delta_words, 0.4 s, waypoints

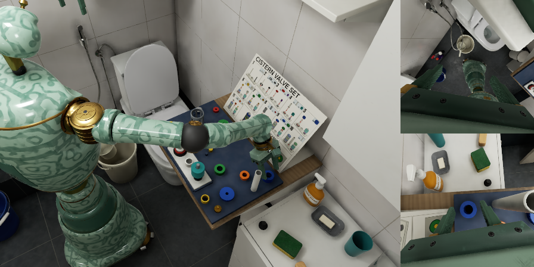R 277 1044 627, 30 88 -36, -77 0 -64, 58. L -528 723 1227, 0 100 0, 87 0 -50, 110. Base. Camera 1115, 1 79 61, 100 -1 0

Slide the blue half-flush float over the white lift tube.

R down 32 away 1 tipaway 0 L right 0 B500500500
